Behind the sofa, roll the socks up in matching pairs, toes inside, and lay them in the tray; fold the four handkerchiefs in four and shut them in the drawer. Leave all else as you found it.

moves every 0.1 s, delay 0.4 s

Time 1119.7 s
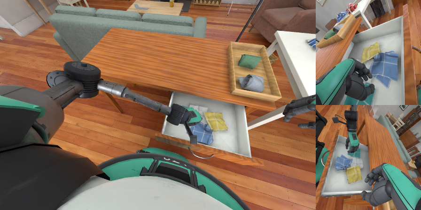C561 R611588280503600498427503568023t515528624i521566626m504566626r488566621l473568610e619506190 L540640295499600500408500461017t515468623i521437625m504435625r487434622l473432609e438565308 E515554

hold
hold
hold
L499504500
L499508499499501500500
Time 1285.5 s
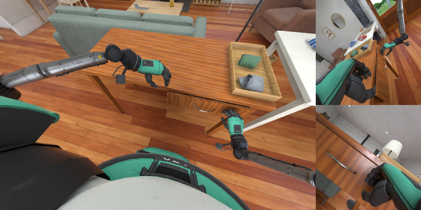C561 R593653313503565576502424565024t515527624i521566625m504566626r487567622l472568609e617568226 L501596328526597502404526491032t515477624i521430626m504430625r488429622l472427609e392550287 E515554

R501500503
R500500503m500502500
R500500503
R501500503
R501500503m500499499
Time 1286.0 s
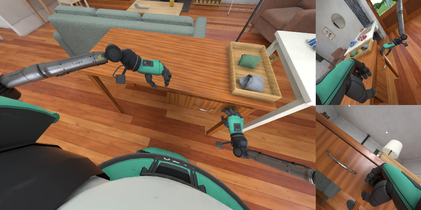C561 R593653315503565576502424565024t515527624i521566625m504566626r487567622l472568609e617568227 L501596328526597502404526491032t515477624i521430626m504430625r488429622l472427609e392550287 E515554

R501500503501500500500m500498499
R501499503
R501499503
R500499503
R501500503
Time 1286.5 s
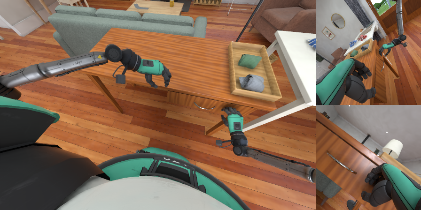C561 R594653317503565576502424565024t515527624i521566625m504568626r487567622l472568609e616569227 L501596328526597502404526491032t515477624i521430626m504430625r488429622l472427609e392550287 E515554

R501500504m500501501
R501500505
R500500500
Rm499504501
hold
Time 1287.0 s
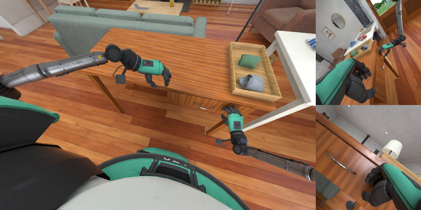C561 R594652318503564577502423564023t515527624i521566625m504565625r488566622l472568609e616569228 L501596328526597502404526491032t515477624i521430626m504430625r488429622l472427609e392550287 E515554

Rm499503501
R500500501
Rm500503501
R499500495t500494500i500506500m500510501r500506500l500506500 L499500499t500505500i500495500m500495500r500495500l500495500
R496500484t500489500i500511500m500517500r500510500l500511500 L498501496t500511500i500489500m500489500r500489500l500489500
R494499475499500501500t500484500i500516500m500518499r500511500l501513500 L497502493t500516500i500484500m500485500r500484500l500484500
